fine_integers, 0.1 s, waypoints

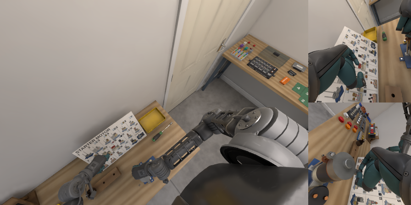R 237 50 201, 32 -10 -94, 34 94 2, 1, tips 17 34 106, 19 56 108, 7 44 66, -10 42 59. L 401 161 232, 0 0 -100, -34 94 0, 13, tips 17 -27 106, 18 -67 108, 6 -44 74, -10 -40 66. Base. Camera 200 -46 1026, 28 -32 -90, -75 -66 0
23672,4951,20082,4885,27555,-536,79,1728,3427,10628,1850,5598,10832,669,4414,6647,-998,4161,5894,40092,16082,23200,-5487,30899,66,1318,1698,-2702,10602,1766,-6681,10768,600,-4360,7402,-996,-3995,6586,0,0,0

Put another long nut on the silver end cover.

23681,4899,20062,4880,27550,-547,829,1726,3033,10619,1745,6134,10839,670,4414,6648,-999,4110,5998,40022,16059,23157,-5487,30900,65,1407,1693,-2705,10597,1766,-6674,10762,600,-4367,7419,-995,-3972,6410,26,26,-8
